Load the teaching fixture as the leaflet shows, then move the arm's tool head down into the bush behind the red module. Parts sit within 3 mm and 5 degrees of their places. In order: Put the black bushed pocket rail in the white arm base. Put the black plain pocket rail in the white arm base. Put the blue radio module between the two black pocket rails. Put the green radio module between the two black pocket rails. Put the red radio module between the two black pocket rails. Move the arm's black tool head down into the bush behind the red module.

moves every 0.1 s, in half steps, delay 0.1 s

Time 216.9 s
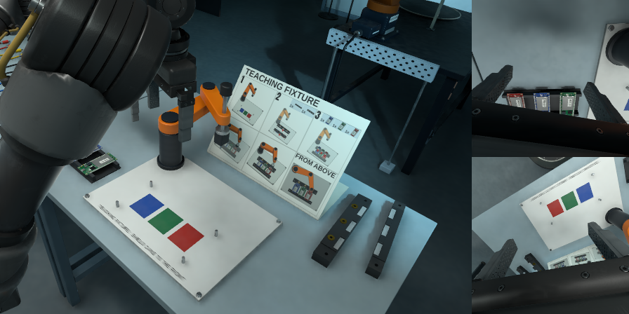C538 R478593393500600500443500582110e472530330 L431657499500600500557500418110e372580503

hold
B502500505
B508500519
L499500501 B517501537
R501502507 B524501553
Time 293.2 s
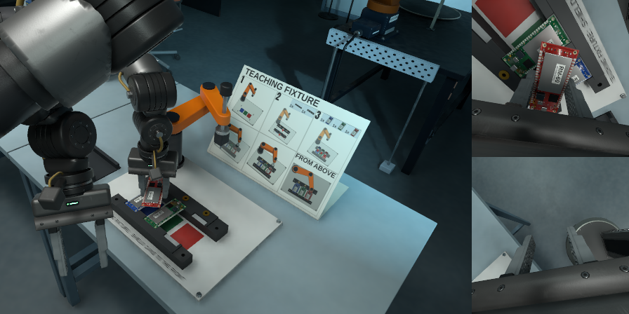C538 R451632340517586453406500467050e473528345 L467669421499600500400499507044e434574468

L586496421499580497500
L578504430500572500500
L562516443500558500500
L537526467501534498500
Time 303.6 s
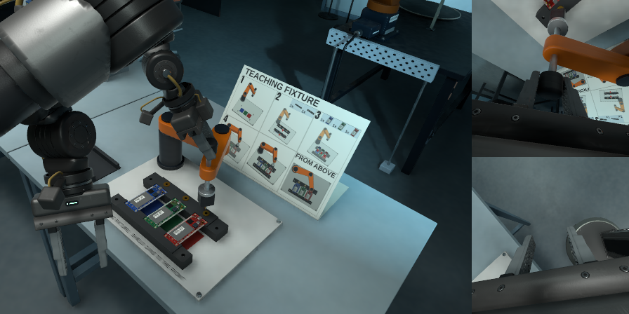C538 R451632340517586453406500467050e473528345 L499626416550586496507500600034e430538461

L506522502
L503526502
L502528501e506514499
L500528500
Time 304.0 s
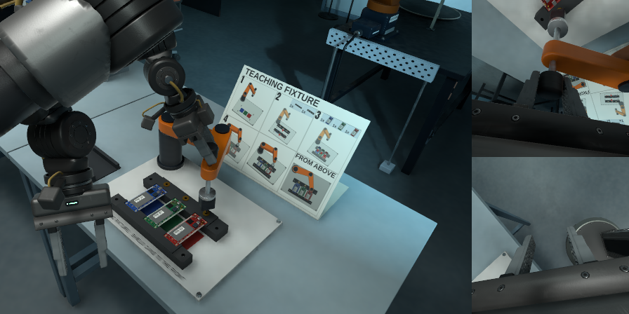C538 R451632340517586453406500467050e473528345 L500630416550586496507500600034e431541461

L500524500
L500520500
L502514501
hold
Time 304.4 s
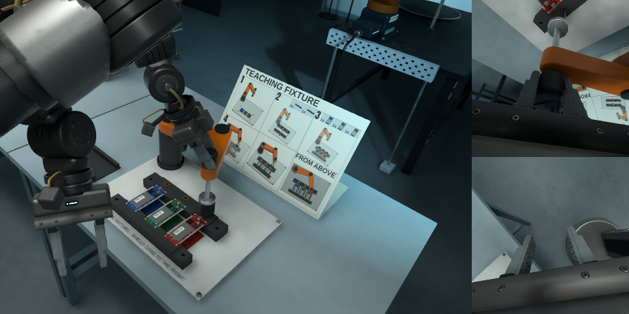C538 R451632340517586453406500467050e473528345 L500633416550586496508500600034e432543461

L502512501
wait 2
L502508501
L502504501499500502533
L502502501
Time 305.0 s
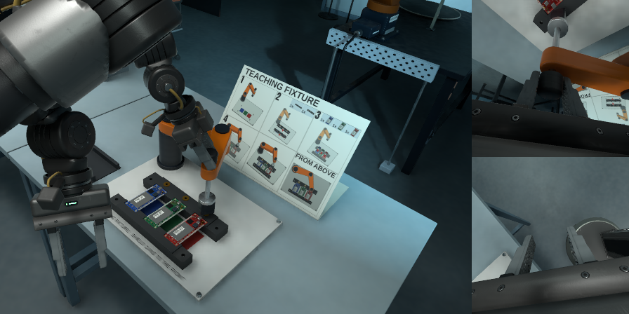C538 R451632340517586453406500467050e473528345 L500633416550586496508500600033e432543461

hold
hold
hold
L498498499
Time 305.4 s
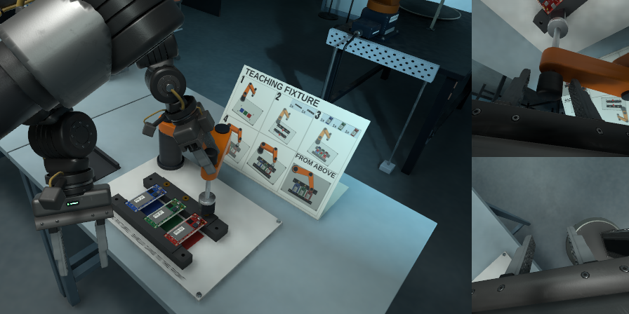C538 R451632340517586453406500467050e473528345 L500634417550587496508500600067e432543461

L498496499
L493488500
L486476503
L473454503
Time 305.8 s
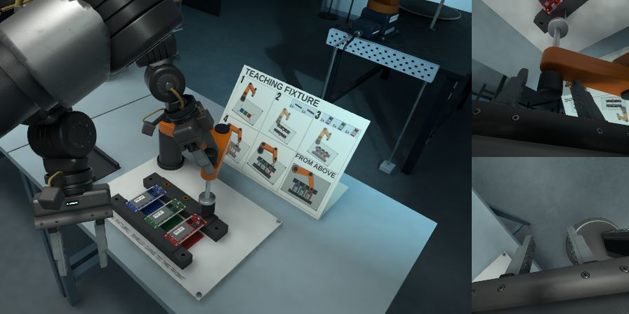C538 R451632340517586453406500467050e473528345 L500633416550587496508500600066e432543462

L462438503
L457426502
L459428503e461440507
L469444503
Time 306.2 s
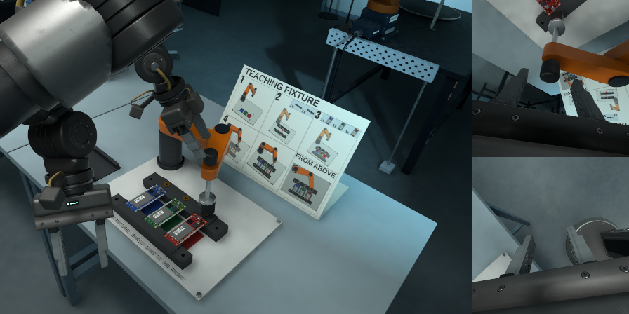C538 R451632340517586453406500467050e473528345 L493622417550586496508500600066e426534464

L480464501
L490482500
hold
hold
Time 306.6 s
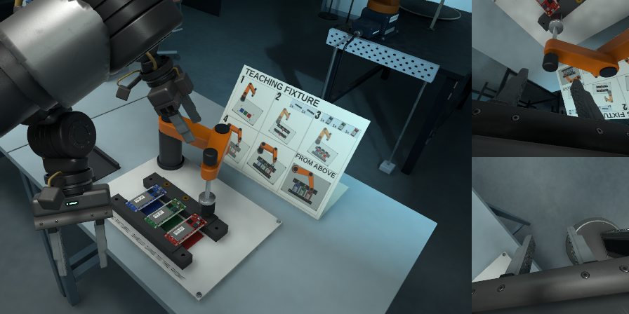C538 R451632340517586453406500467050e473528345 L488613417550586496508500600066e421527465

hold
hold
hold
hold
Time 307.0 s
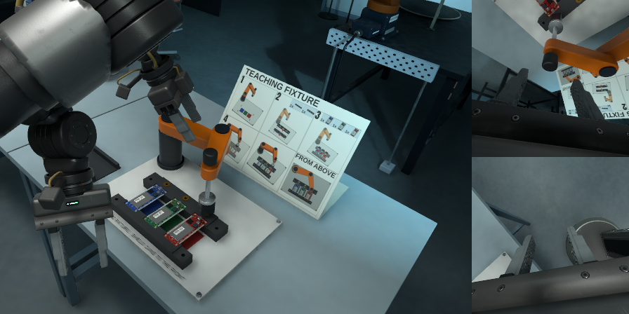C538 R451632340517586453406500467050e473528345 L488613417550587496508500600066e421527465

hold
hold
hold
hold
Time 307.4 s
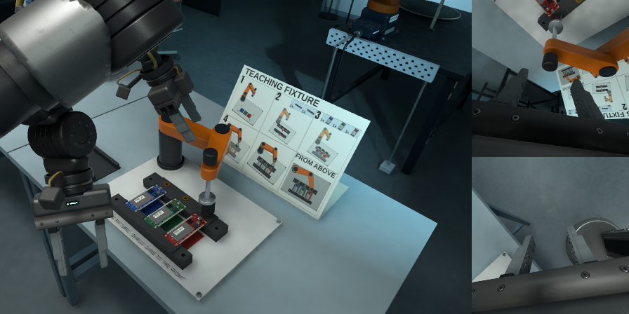C538 R451632340517586453406500467050e473528345 L488613417550587496508500600066e421527465

done
